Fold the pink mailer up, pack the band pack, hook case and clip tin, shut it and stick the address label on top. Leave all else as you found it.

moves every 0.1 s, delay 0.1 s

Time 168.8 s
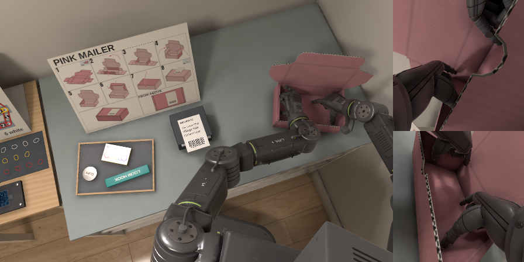C572 R619765358499600501438498578062t515488601i513588604m505537562r491533556l482533550e642697272 L582757364465581547480543412051t508502604i513411604m505464562r492466556l482467550e524712296

R501516495i502487503 Lt485501496
Lt486502496
Lt488502497
Lt489502497
Ri501487503 Lt490502497
Lt491503497
Lt492503498
Rt497506501 Lt493503498
L498501501500501501500t495503498
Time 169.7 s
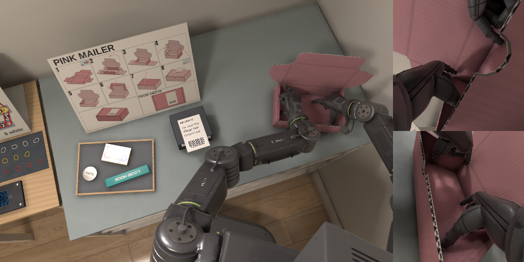C572 R619765357499600501438499578062t515488601i513589604m505537562r491533556l482533550e642697272 L581757364465581547480542412052t511502604i513411604m505464562r492466556l482467550e523712296

Rt496506501 Lt496504498
Lt497504499
Lt500504499
Lt501504499
hold
Lt501503499
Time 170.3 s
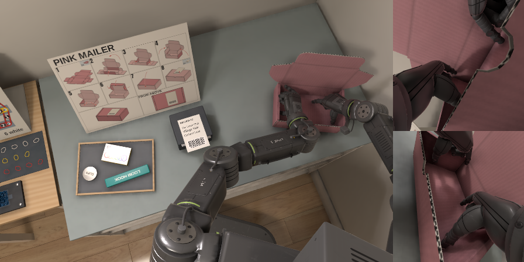C572 R619765357499600501438499578062t514488601i512589603m505537562r491533556l482533550e642697272 L581757364465581547480542412054t513504603i513411604m505464562r492466556l482467550e523712296

Lt497502499
Rt497505501 Lt501502500
Rt496505501 Lt500501500
Ri503486503 Lt497500500
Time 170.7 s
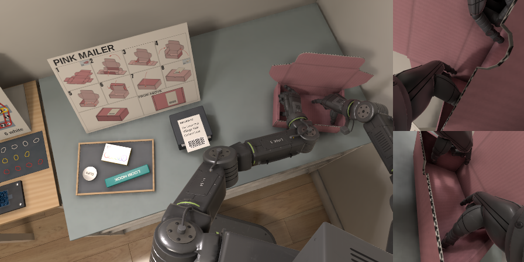C572 R619765357499600501438499578062t514488601i512589604m505537562r491533556l482533550e642697272 L581757364465581547479542412056t514506603i513411604m505464562r492466556l482467550e523712296

hold
Rt500505502 Lt499500500
Rt496506502 Lt496500499
Lt497500499
Lt500501500
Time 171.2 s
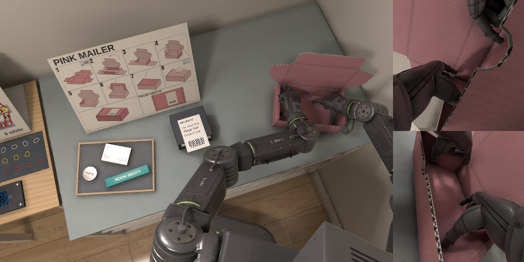C572 R619765358499600501438498578062t514488602i513588603m505537562r491533556l482533550e642697272 L581757364465581547479542412056t514506603i513411604m505464562r492466556l482467550e523712296

L500501501t497500500
Rt500506501 Lt498500500
Lt497500500
Rt496506501 Lt500501500
Lt497500500
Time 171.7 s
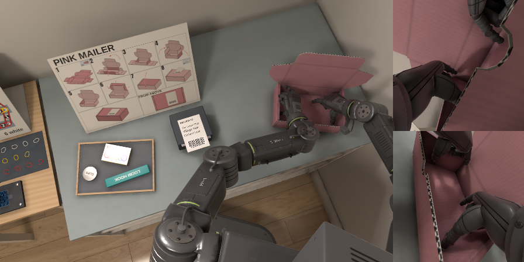C572 R619765358499600501438498578062t515488601i513589603m505537562r491533556l482533550e642697272 L581757364465581547479542412056t514506603i513411604m505464562r492466556l482467550e523712296

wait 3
Rt497506502
Lt501500499
Rt496506502 Lt497500499
Rt496506501
Rt499506501
Rt496506501 Lt498500500
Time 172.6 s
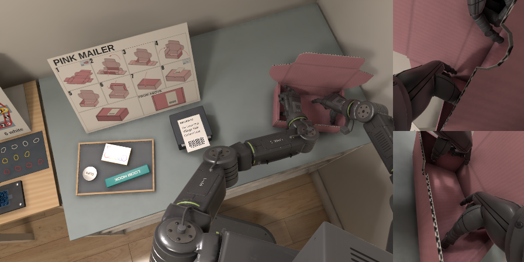C572 R619765358499600501438498578062t514488601i513589603m505537562r491533556l482533550e642697272 L581757364465581547479542412056t514507603i513411604m505464562r492466556l482467550e523712296

Rt498506502 Lt497500500
Rt496506502
Lt501500500
Lt498500500
Rt498506501 Lt496500500
Rt496506501 Lt496500500
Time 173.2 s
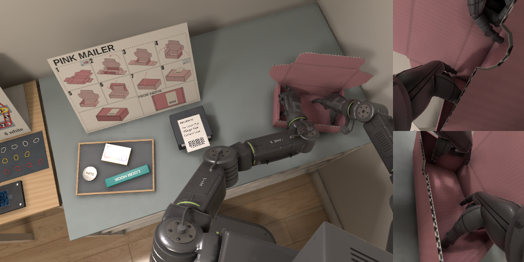C572 R619765358499600501438498578062t514488601i513589603m505537562r491533556l482533550e642697272 L581757364465581547479542412056t514506603i513411604m505464562r492466556l482467550e523712296

Lt498500499
Rt497506502 Lt501500499
Rt500506502 Lt497500499
Rt496506502 Lt500500501
Rt500506502 Lt496500500
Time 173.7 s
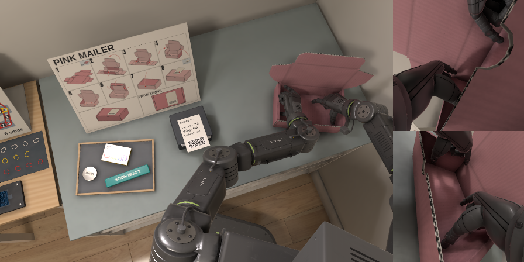C572 R619765358499600501438498578062t515488601i513589603m505537562r491533556l482533550e642697272 L581757364465581547479542412056t514507603i513411604m505464562r492466556l482467550e523712296

Rt496506501 Lt501500500
Lt497500499
hold
Ri503487504 Lt498500500
Rt500506502 Lt497500500
Rt496506502 Lt500500501
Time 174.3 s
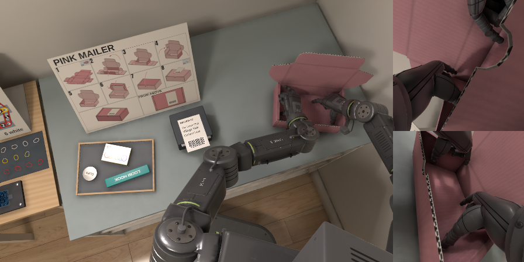C572 R619765357499600501438498578062t514488601i513588604m505537562r491533556l482533550e642697272 L581757364465581547479542412056t514506603i513411604m505464562r492466556l482467550e523712296

Lt497500500
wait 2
Rt497506501
Lt499500499
Rt496506501 Lt496499499
Rt497506501 Lt497500500
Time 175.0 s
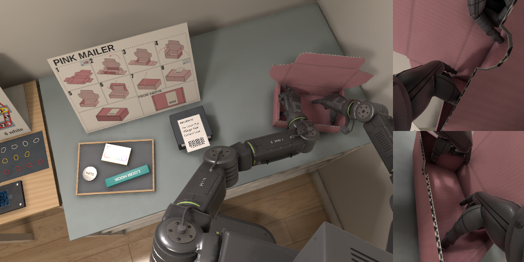C572 R619765358499600501438498578062t515488601i513588604m505537562r491533556l482533550e642697272 L581757364465581547479542412056t514506603i513411604m505464562r492466556l482467550e523712296

Rt496506501i502487503 Lt496499500
Lt497500500
hold
Lt497500500
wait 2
Rt499505501 Lt499500499
Rt496506501 Lt497500499
hold
Lt499500500
Lt501500500
Lt497500500
hold
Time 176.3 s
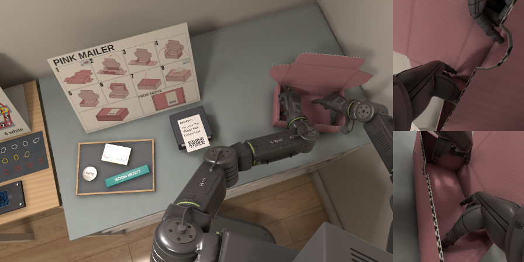C572 R619765357499600501438499578062t514489601i513589604m505537562r491533556l482533550e642697272 L581757364465581547479542412056t513506603i513411604m505464562r492466556l482467550e523712296

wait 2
Lt499500499
Lt497500499
Lt498500499
Lt499500500
Lt501500500
Lt498500500
Lt496500500
hold
Lt498500500
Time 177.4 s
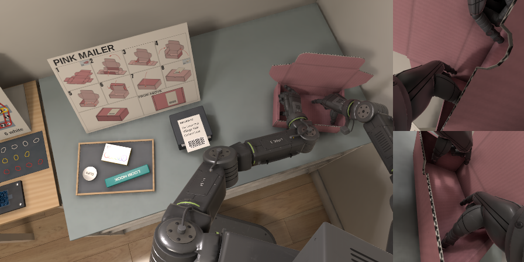C572 R619765357499600501438499578062t514489601i513589604m505537562r491533556l482533550e642697272 L581757364465581547479542412056t514506603i513411604m505464562r492466556l482467550e523712296

hold
Lt501501500
Lt497500499
hold
Lt500500499
Lt497500500
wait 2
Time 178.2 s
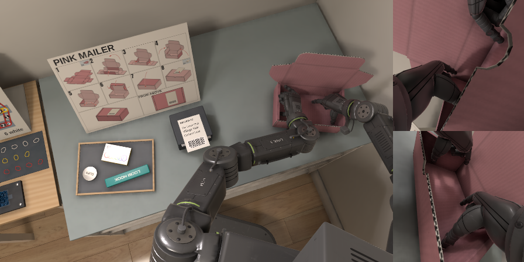C572 R619765357499600501438499578062t514489601i513589604m505537562r491533556l482533550e642697272 L581757364465581547479542412056t514506603i513411604m505464562r492466556l482467550e523712296

Lt498500500
Lt501500500
Lt497500500
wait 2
Lt501501499
Lt497500499
Lt498500499
Lt497500500
hold
Lt501500500
Lt498500500
hold
